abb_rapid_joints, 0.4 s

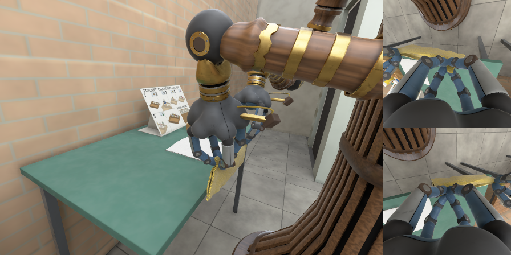R joints 59 24 -128 122 22 -86 37, 296 135 164, 2 34 -94, 75 62 24, 2, tips 0 -13 178, 10 -1 175, -1 9 175, -15 5 177. L joints -32 -35 45 128 44 -102 -46, 308 323 164, -2 -34 -94, -66 71 -25, 7, tips 0 15 177, 11 3 176, -1 -12 177, -13 -3 176. Torso joints 595. Base. Camera 182 716 378, 45 -84 -31, -87 -49 4
T_ROB_R: MoveAbsJ [58.6,23.7,-128.3,122.2,22.3,-86.2,36.8], vmax, fine, tool0;
T_ROB_R: g_MoveTo 2.0;
T_ROB_R: Set_thumb [0.0,-13.0,177.7];
T_ROB_R: Set_index [9.5,-1.4,174.9];
T_ROB_R: Set_middle [-1.0,8.6,175.2];
T_ROB_R: Set_ring [-14.6,4.6,176.8];
T_ROB_L: MoveAbsJ [-32.3,-34.7,44.6,128.3,44.5,-102.0,-46.4], vmax, fine, tool0;
T_ROB_L: g_MoveTo 6.7;
T_ROB_L: Set_thumb [0.0,14.8,177.2];
T_ROB_L: Set_index [11.0,2.7,176.2];
T_ROB_L: Set_middle [-1.4,-11.5,177.1];
T_ROB_L: Set_ring [-13.0,-3.2,176.1];
Set_torso [595.4];
Set_base [0.0,0.0,0.0];

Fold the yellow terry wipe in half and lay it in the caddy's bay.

T_ROB_R: MoveAbsJ [58.6,23.7,-128.3,122.3,22.3,-86.4,36.8], vmax, fine, tool0;
T_ROB_R: g_MoveTo 0.0;
T_ROB_R: Set_thumb [0.0,-0.1,169.8];
T_ROB_R: Set_index [-4.7,-0.1,165.9];
T_ROB_R: Set_middle [0.0,-6.0,166.0];
T_ROB_R: Set_ring [3.5,0.4,165.8];
T_ROB_L: MoveAbsJ [-32.3,-34.8,44.6,128.4,44.5,-102.1,-46.4], vmax, fine, tool0;
T_ROB_L: g_MoveTo 0.0;
T_ROB_L: Set_thumb [0.0,3.7,170.7];
T_ROB_L: Set_index [-5.8,-0.3,165.2];
T_ROB_L: Set_middle [-0.4,6.6,165.6];
T_ROB_L: Set_ring [3.2,-0.3,166.6];
Set_base [0.7,0.2,0.0];
